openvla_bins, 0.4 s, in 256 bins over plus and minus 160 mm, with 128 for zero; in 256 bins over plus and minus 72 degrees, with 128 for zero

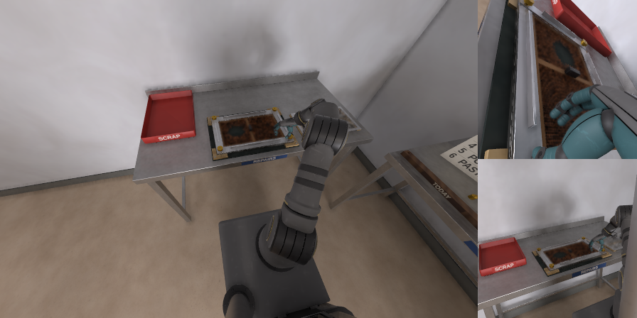R 222 -124 814, 0 58 82, -89 -37 26, 40, tips 15 16 104, 20 69 106, 5 70 105. Base. Head -12 54. Camera 629, 0 -58 -81

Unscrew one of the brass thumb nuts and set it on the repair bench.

154 131 126 128 128 128 158 126 123 128 128 128 128 128 128 128 128 128 128 128 128
